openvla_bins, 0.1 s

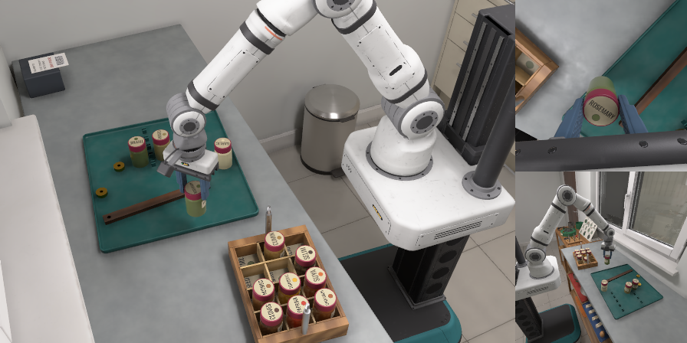R -145 43 1245, -1 70 71, -92 -29 27, 44. Base. Camera 1071, 0 -70 -71

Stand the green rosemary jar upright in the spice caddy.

143 134 118 128 129 130 84 128 128 128
